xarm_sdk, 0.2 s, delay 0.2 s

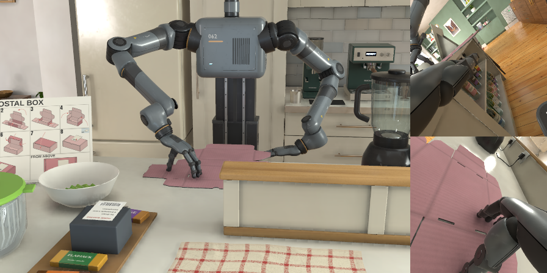R 545 -108 930, 3 4 -100, 31 95 4, 96, tips 17 -15 121, 29 103 124, 6 108 124, -18 107 121. L 216 191 827, 8 -37 -93, -19 91 -37, 27, tips 57 -103 74, 33 -140 100, 6 -153 101, -22 -144 97. Base. Camera 2123 259 1515, -95 -17 -27, -18 98 -2
right.set_servo_cartesian([545.2, -107.6, 930.4, 177.6, 0.8, 161.9])
right.set_gripper_position(850)
right.move_thumb(17.5, -15.4, 120.8)
right.move_index(28.8, 103.3, 124.4)
right.move_middle(5.6, 107.8, 124.2)
right.move_ring(-18.0, 107.2, 120.9)
left.set_servo_cartesian([215.8, 191.0, 827.0, -158.0, 0.1, -168.2])
left.set_gripper_position(236)
left.move_thumb(57.4, -103.1, 74.4)
left.move_index(32.9, -139.7, 100.4)
left.move_middle(5.6, -152.8, 101.4)
left.move_ring(-21.8, -143.9, 96.9)
base.move(0.0, 0.0, 0.0)

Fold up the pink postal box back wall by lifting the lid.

right.set_servo_cartesian([544.1, -109.1, 922.7, 177.5, 0.4, 162.0])
right.set_gripper_position(792)
right.move_thumb(15.5, -9.4, 122.8)
right.move_index(28.7, 105.2, 124.3)
right.move_middle(5.6, 106.7, 124.8)
right.move_ring(-17.6, 107.4, 120.9)
left.set_servo_cartesian([219.2, 175.1, 827.9, -158.0, 0.2, -168.1])
left.set_gripper_position(237)
left.move_index(32.9, -142.5, 97.2)
left.move_middle(5.6, -152.5, 101.8)
left.move_ring(-21.8, -144.9, 96.9)
